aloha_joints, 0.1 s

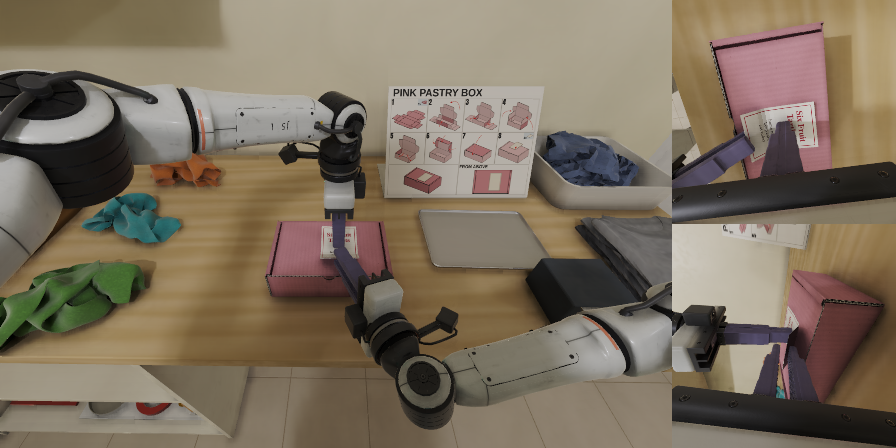R joints 63 32 -110 124 150 77 -165, 488 -8 98, 91 36 -19, -20 0 -98, 14. L joints 100 0 -112 57 -69 77 -37, 548 -2 85, 0 0 -100, 100 0 0, 0. Torso joints 371. Base. Camera 151 1 505, 73 1 -69, 1 -100 0
[1.744, -0.003, -1.959, 0.995, -1.204, 1.350, -0.648, 0.00, 1.108, 0.555, -1.918, 2.161, 2.618, 1.344, -2.876, 0.11, 0.371, 0.000, 0.000, 0.000]

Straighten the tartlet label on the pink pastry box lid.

[1.735, -0.007, -1.964, 0.988, -1.207, 1.345, -0.652, 0.00, 1.103, 0.566, -1.924, 2.187, 2.609, 1.360, -2.883, 0.11, 0.371, 0.000, 0.000, 0.000]
